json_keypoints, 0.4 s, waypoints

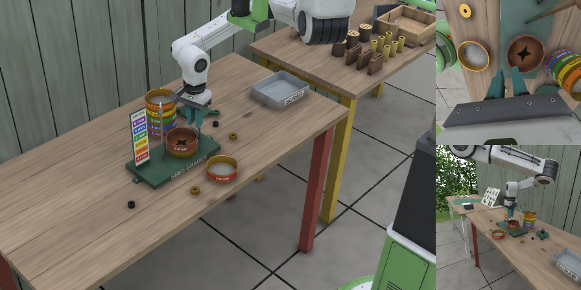R 671 138 152, 0 0 -100, 97 24 0, 20. Base. Camera -409 1129 1201, 55 -56 -62, -71 -71 1
{"arm": {"points": [670.1, 138.0, 272.4, 651.0, 133.1, 152.4, 690.2, 142.7, 152.5]}, "base": [0.0, 0.0, 0.000]}

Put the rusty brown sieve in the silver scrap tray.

{"arm": {"points": [667.6, 148.0, 198.8, 647.7, 144.4, 78.8, 687.3, 151.8, 78.8]}, "base": [0.2, -0.2, 0.000]}
